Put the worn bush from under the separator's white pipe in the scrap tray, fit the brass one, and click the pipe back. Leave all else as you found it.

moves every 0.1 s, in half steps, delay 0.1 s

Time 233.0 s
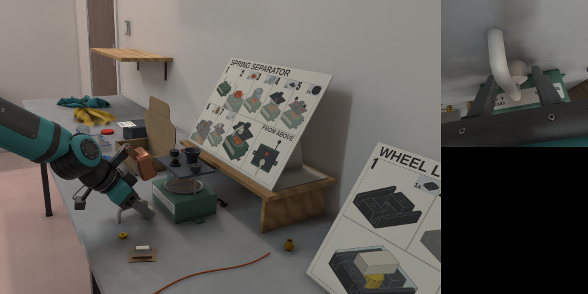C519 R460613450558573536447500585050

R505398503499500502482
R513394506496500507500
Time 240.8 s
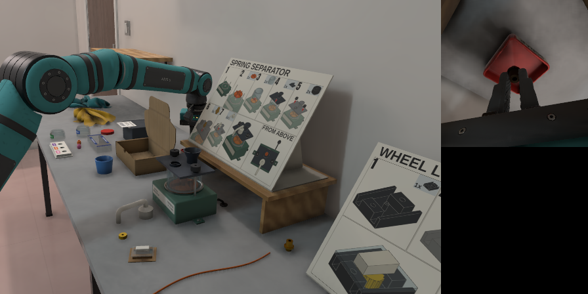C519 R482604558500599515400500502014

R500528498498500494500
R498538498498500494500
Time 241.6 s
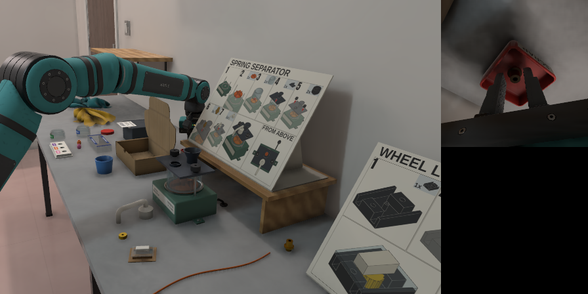C519 R483611557503599513400503502027

hold
hold
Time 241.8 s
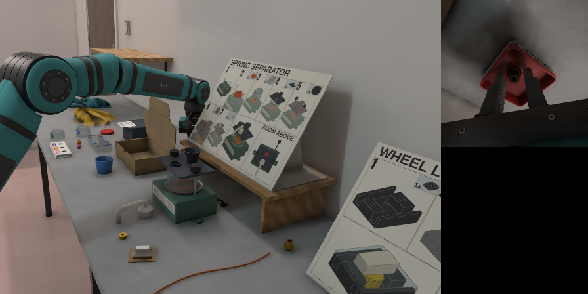C519 R483611557503599513400503502027

hold
hold
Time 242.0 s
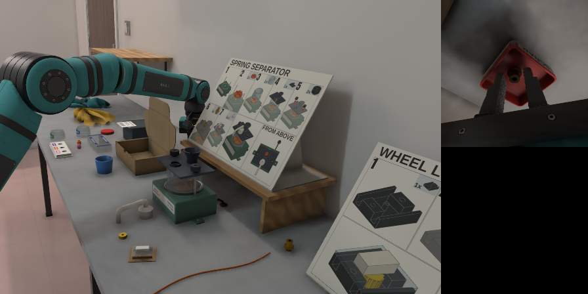C519 R483611557503599513400503502027

R498476498
R496452500500500500507
R492418502
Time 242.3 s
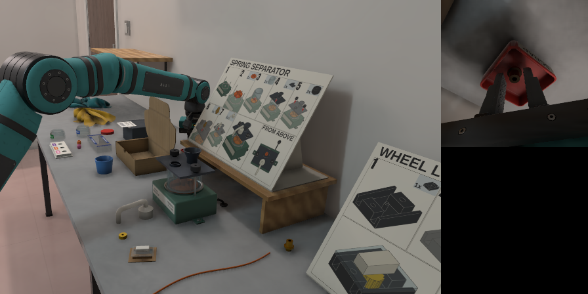C519 R483611557503599513400503502027

R488396502
R482378502
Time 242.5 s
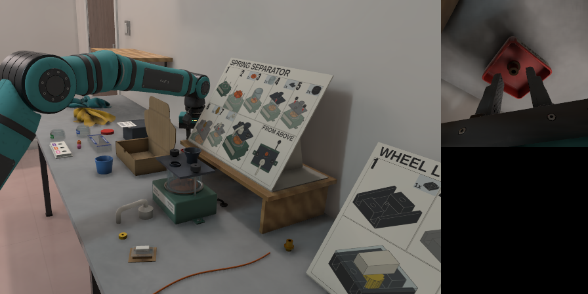C519 R482603558503599513400503502034

R478368496
R478366482
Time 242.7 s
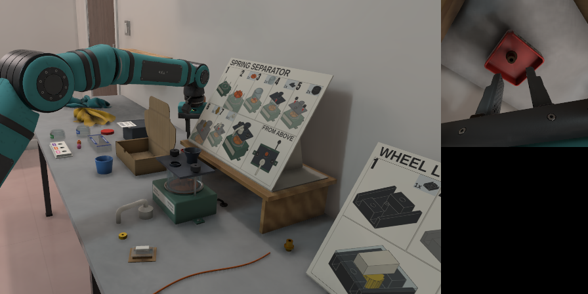C519 R481595558503599513400503502034

R479368466
R485374448
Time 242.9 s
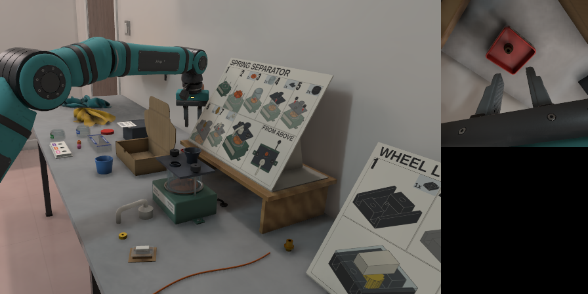C519 R479584558503599513400503502034

R491382432
R496392416
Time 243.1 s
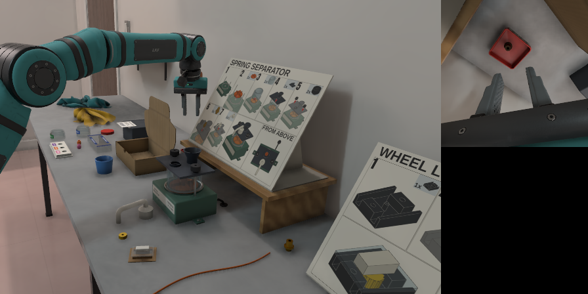C519 R477571553503599513400503502034

R500404404
R506422394504504498500
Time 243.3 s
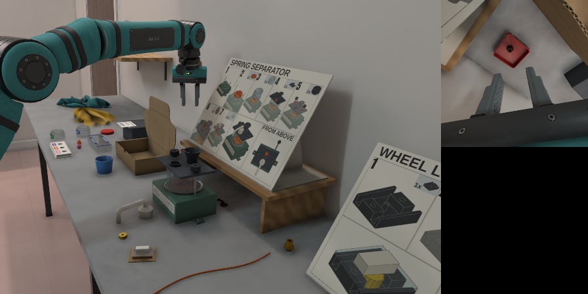C519 R477562545503599514400503502034

R512440386506510496500
R517464382514520492500
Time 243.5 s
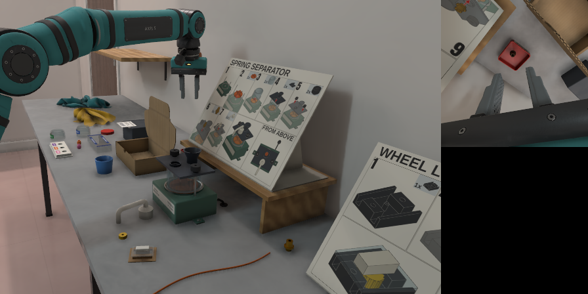C519 R477556539503599514400503502034

R523482379518528489500
R527498378521532488500
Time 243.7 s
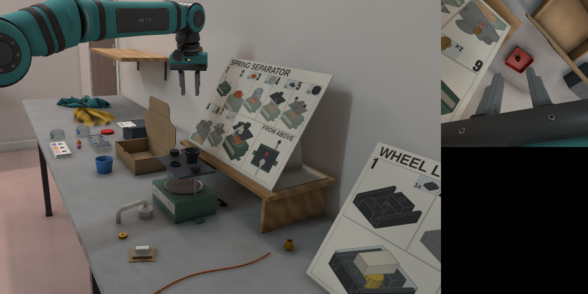C519 R479553529506598517400505507034

R532508375521534489500
R533516373522534488500
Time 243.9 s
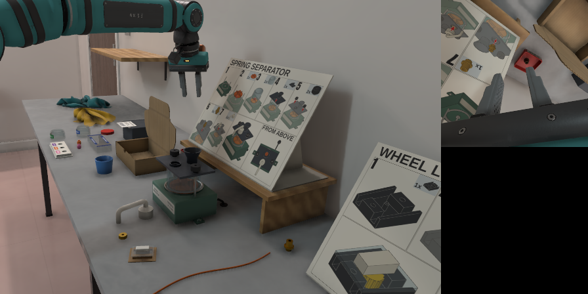C519 R481552519511597522402507517034

R534518371522532489500
R536518371521532488500
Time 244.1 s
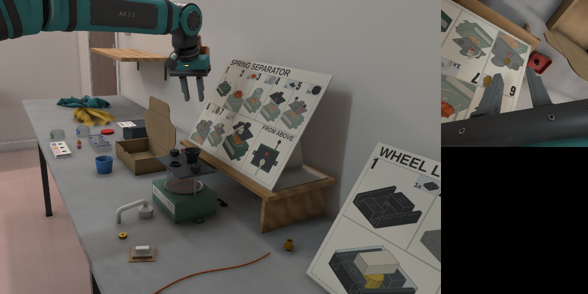C519 R484554508516595527404509527034

R537520373520532489500
R538522373519532488500
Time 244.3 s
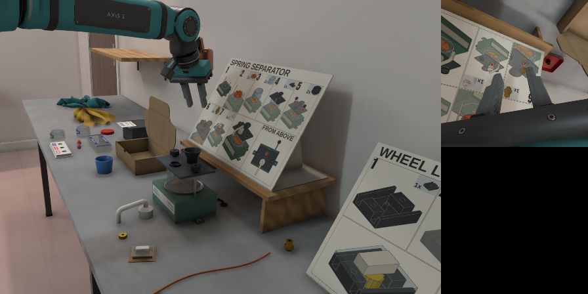C519 R487556497522592532408510537034

R541524373519532489500
R542526374519530488500
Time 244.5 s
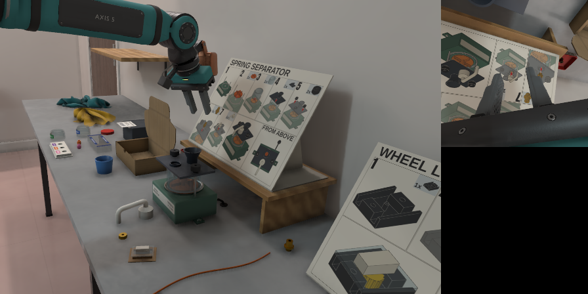C519 R491558484530589535413510549034

R544528374517528490500
R545532376517526489500
